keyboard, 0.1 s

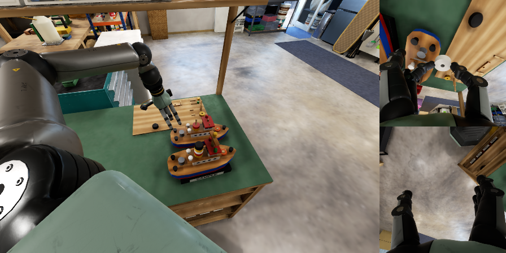R 509 332 -19, 0 100 0, -84 -1 54, 126, tips 0 -75 145, 23 74 147, 0 74 147, -23 74 147. L -105 513 535, 20 98 8, -47 2 88, 30, tips 0 24 145, 23 -78 145, 0 -23 147, -23 -78 145. Base. Head 33 48. Camera 1511, 0 75 66, 100 0 0

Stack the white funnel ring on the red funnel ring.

L> d20 r8 s5 e1 x15
